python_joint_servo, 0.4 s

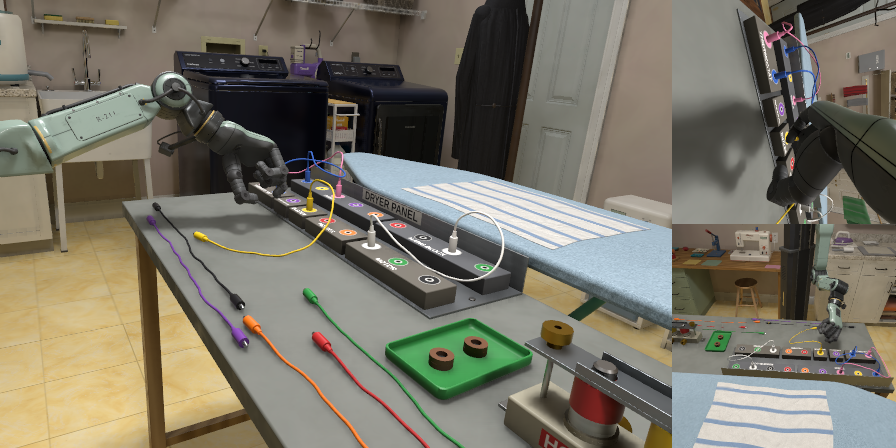R joints 34 -2 111 -26 -63 -19, 438 -368 57, -24 -56 -79, 90 -43 3, 26, tips 22 25 129, 23 88 131, 8 52 89, -13 48 80. Torso joints 684. Base. Camera -463 -716 329, 93 22 -31, 25 -97 6
arm.servo_j([0.594, -0.039, 1.944, -0.453, -1.108, -0.337])
arm.gripper.move(0.026)
arm.move_thumb(0.022, 0.025, 0.129)
arm.move_index(0.023, 0.088, 0.131)
arm.move_middle(0.008, 0.052, 0.089)
arm.move_ring(-0.013, 0.048, 0.080)
torso.move(0.684)
base.move(0.000, 0.000, 0.000)

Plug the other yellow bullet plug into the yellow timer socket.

arm.servo_j([0.898, -0.080, 2.056, 0.097, -1.289, -0.500])
arm.move_thumb(0.021, 0.025, 0.129)
arm.move_middle(0.008, 0.052, 0.090)
arm.move_ring(-0.013, 0.049, 0.079)
